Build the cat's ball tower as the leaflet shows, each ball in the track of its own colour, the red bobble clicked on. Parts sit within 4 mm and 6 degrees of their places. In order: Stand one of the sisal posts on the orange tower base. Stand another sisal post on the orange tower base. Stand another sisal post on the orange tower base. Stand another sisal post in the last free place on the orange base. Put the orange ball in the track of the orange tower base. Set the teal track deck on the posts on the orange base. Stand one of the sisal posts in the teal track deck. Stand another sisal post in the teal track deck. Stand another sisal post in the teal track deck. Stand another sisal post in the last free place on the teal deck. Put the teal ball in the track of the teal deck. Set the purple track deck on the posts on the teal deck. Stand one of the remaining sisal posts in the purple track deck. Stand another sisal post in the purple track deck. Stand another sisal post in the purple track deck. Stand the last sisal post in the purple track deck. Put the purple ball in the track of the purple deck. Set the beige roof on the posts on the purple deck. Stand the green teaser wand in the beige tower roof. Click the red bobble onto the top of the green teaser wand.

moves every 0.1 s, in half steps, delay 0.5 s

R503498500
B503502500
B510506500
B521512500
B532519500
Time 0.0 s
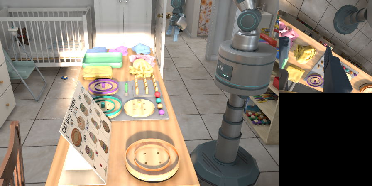C528 R562633703499600500537500407090e616496672

B542524499
B549529499
B555532499
B559535499
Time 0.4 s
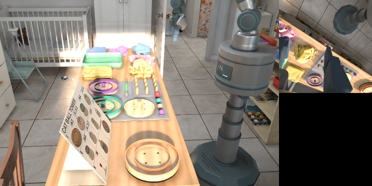C528 R560633700499600499536500407090e613496669

B560535499
B560535500
B557533500
B552531500
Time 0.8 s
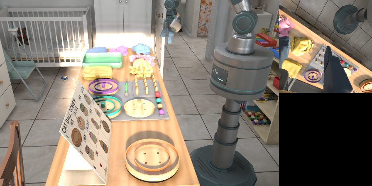C528 R546633683499600500536500407090e599496651

B545526499
R506496499 B537521499
B527516500
B516510500
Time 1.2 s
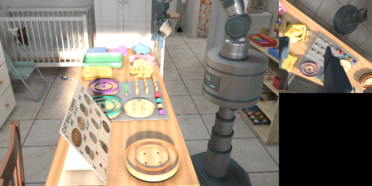C528 R528633661500600500536500407090e582496630

hold
hold
hold
hold
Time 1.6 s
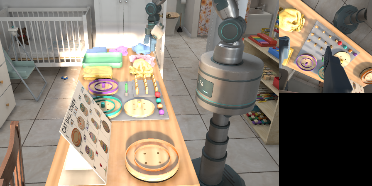C528 R518633648500600500536500407090e573496618

hold
hold
hold
hold
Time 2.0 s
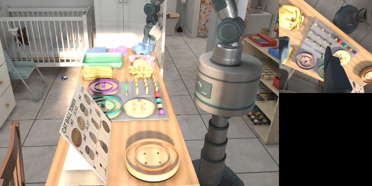C528 R517632646499600500536500407090e570496614

R503500500
R501506498e497510500
R502518497e497522500
R504530498e500536500
R504540498e499544502
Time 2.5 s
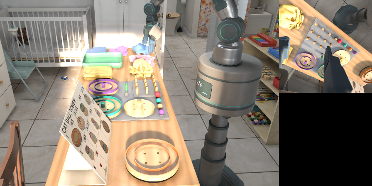C528 R516633645499600500536500407090e570496614

R503550500e495550504
R503554500e491552506
R503548500e495550504
R503542500e500546500
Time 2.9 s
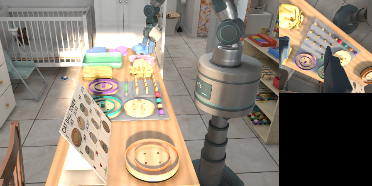C528 R516635645500600500536500407090e569498614

R502542497e497548500
R502542497e497546500
R501540498e497546500
R503540500e499546502
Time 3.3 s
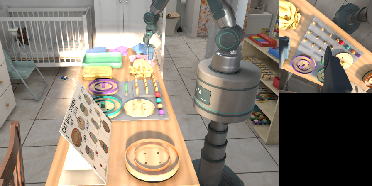C528 R516647645500600499536500407090e568510615

R503542500e499546502
R503542500e499546502
R503542500e497546500
R503540500e500544500
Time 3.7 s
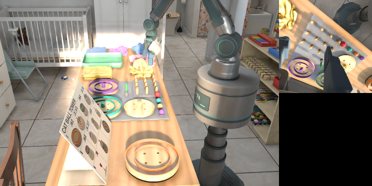C528 R516656645500600500536500407090e568519615

R503540500e500546500
R501542498e497548500
R501540498e497546500
R501532498e501542498
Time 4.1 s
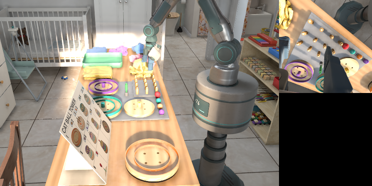C528 R516666645500600500536500407090e568528615

R504520498e505532496
R504508498
hold
hold
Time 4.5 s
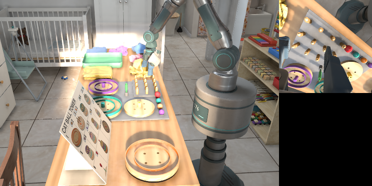C528 R516674645500600500536500407090e569535615

hold
hold
hold
R501492498500500500460
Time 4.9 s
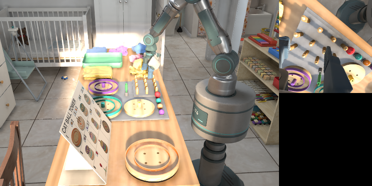C528 R516677645499600500536500407090e570541614

R500478497500502500460
R496468492500512500460
R489466484500526500460
R481474478500536500464
R474482475502538501500
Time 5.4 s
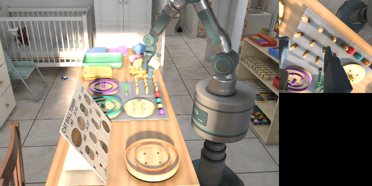C528 R516677645500600500536500407090e570541614

R472490471502538501500
R473494469500538500500
R473500469500538500500
R472502471500538500500
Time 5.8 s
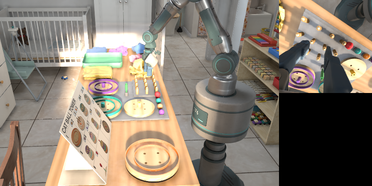C528 R514671643500600499521500402033e572539611

R472504471500538503500
R473506469500538503500
R473508469500538503500
R475510471500538500500
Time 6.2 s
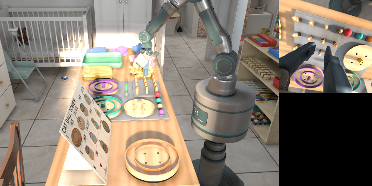C528 R507670637500600500494500400030e569540609

R475514473500538500500
R477518475499538502500
R478526476500534503500
R483534479500526503500
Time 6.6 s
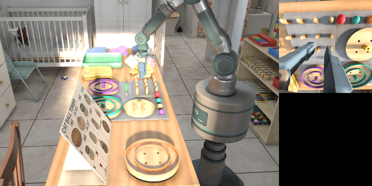C528 R502672632500600500470500404030e566541607

R489536484500514500500
R494530491500506500500
R500518497
hold
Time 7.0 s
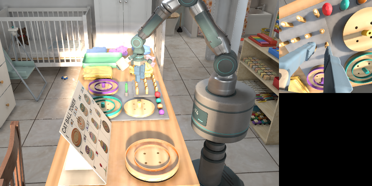C528 R496676626500600500443500418030e560545605

hold
hold
hold
R503504500
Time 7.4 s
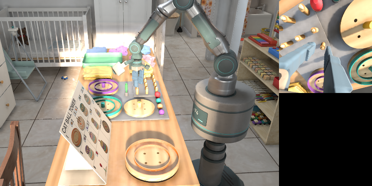C528 R494683624500600500438500422030e555548605

R503516500499500502500
R502528501
R500536500
R503534500500498500495
R504526501
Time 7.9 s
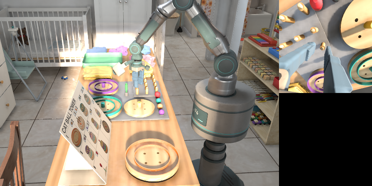C528 R494683624500600500438500422030e555548605

R506514502
R504506501
R503502500500500500487
hold
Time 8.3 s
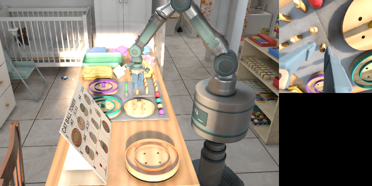C528 R494689624499600500438499422030e551552607

hold
hold
R501498498499500502495
hold
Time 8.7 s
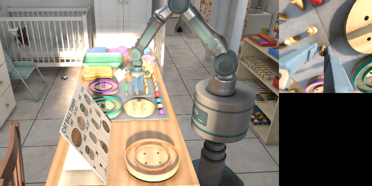C528 R494693625499600500439500421021e549553607

hold
R503496500
R503484500
R504468495
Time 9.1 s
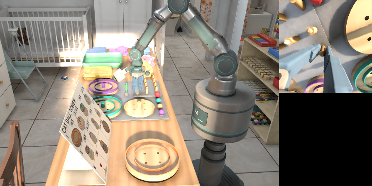C528 R494693625499600499439499421016e549553608

R507448480
R514436463
R521444433
R529462406
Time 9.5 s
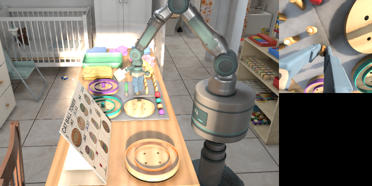C528 R494693625499600499439499421016e550553608

R533480392
R534488387500500500500
R532492389
R532494389
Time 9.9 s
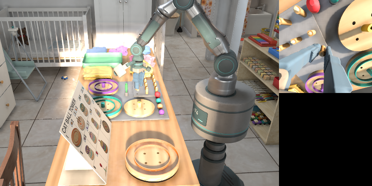C528 R496681618499600499439499421016e557546602

R535496388
R535496388
R534496387
R531496388
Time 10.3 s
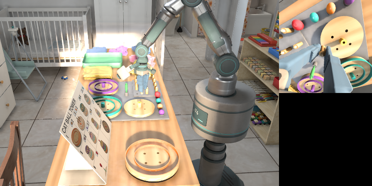C528 R502679595499600500439500421016e563541591

R528496388
R526496387
R522496386
R520496385
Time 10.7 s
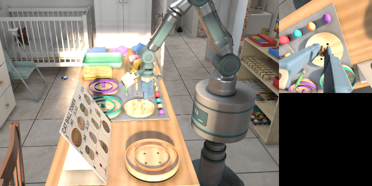C528 R509678573499600500438500421016e567539580

R516496387
R512498386
R509498383
R506496384
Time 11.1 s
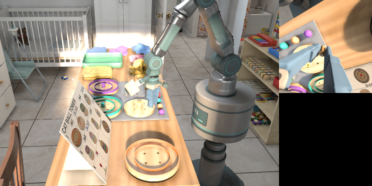C528 R513678553499600500439500421016e569539572

R505496385499500502500
R502496386
R503498384
R503498384
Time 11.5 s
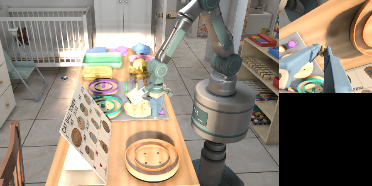C528 R516678526499600500439500421016e570542559

R504498387
R504500387
R504506390496502502500
R503516397
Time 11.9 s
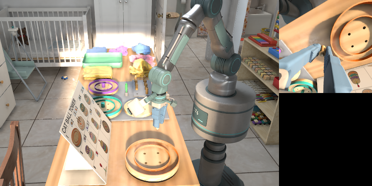C528 R517677503499600501439500421016e570547547

R504526420497500500500
R503536444
R501534473
R502526491
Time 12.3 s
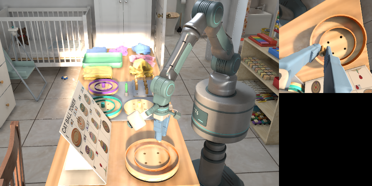C528 R517678479499600500438500421016e569555534

hold
R502502504
hold
hold
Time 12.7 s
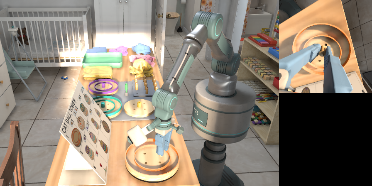C528 R518685466499600500438499421016e567564526

R499500502
R496504502
R494506501498500499500
R494506501
R497506500
R500508503
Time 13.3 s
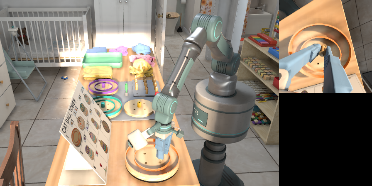C528 R518686466499600499438499421016e567565525

R502510501
R502510504
R502510504
hold
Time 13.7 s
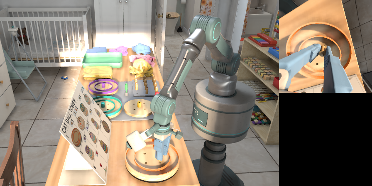C528 R517688466500600499438499421016e565566524

hold
R500500503500500500511
hold
hold
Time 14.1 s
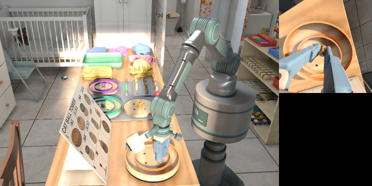C528 R517691466499600499438498421016e565567524

hold
hold
R502482501
R500466500500500500503
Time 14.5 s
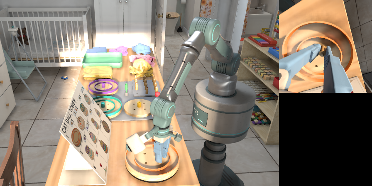C528 R517691466499600499438499421020e565568524

R499442504
R498426516
R497426550
R496444585
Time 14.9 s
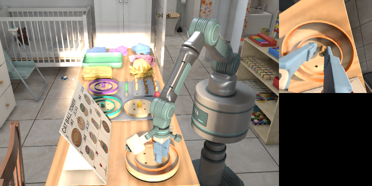C528 R516691466500600499438499421027e565567524

R494466609
R494482616
R497492619
R497496619
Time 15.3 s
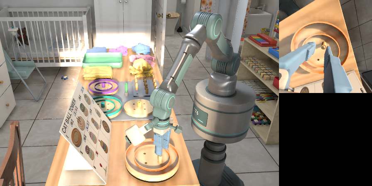C528 R516680467499600499438498421030e567563527

R497496619
R494496619
R494496619
R494498619
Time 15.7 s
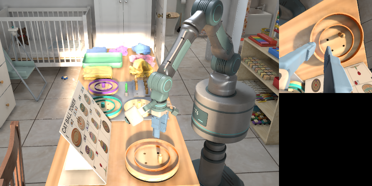C528 R515674492499600498438498421030e569549543

R496498618
R496498618
R496498618
R496498620503500500500
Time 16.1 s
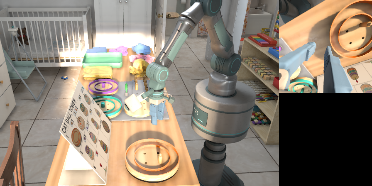C528 R514674516499600498438498421030e570543555

R496496618
R496496618
R496498618
R496498618
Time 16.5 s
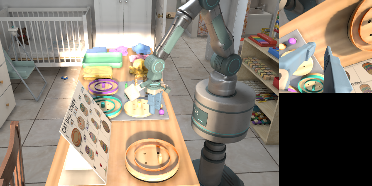C528 R513674539499600498438498421030e571539567

R493498618
R496498618
R496498618503500500500
R494498616
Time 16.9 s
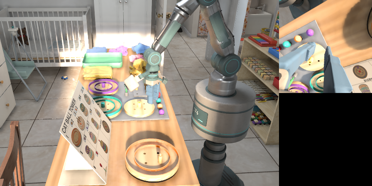C528 R512674563499600498438498421030e572536577

R493500618
R494502616
R495508615
R494514609
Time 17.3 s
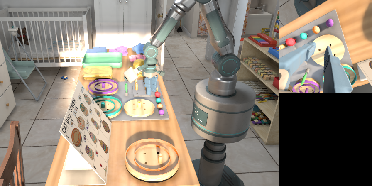C528 R511674587499600498438498421030e572536588

R496528588
R497536563
R499536534
R499526514
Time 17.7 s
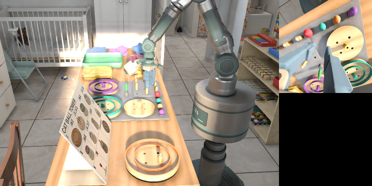C528 R510675610499600498438498421030e570537598

R502514501
hold
hold
hold
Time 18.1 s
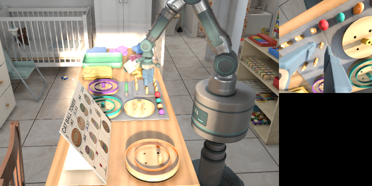C528 R509680624499600499438499421030e566541604

R501504498
R501514498
R501526498
R501534498
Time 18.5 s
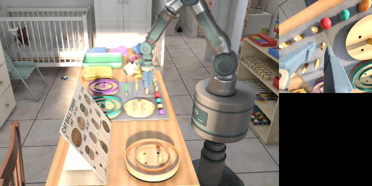C528 R509683625499600500438499421030e563543606

R503534500500500500495
R504526501
R504514501
R504506501
R503502500500500500487
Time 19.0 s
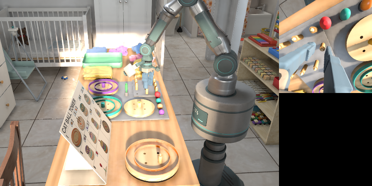C528 R509687625499600500438499421030e559545607

hold
hold
hold
R503498500500500500495
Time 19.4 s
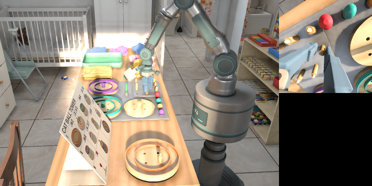C528 R509693625499600500438499421025e557548608

hold
hold
R501490498
R501476498
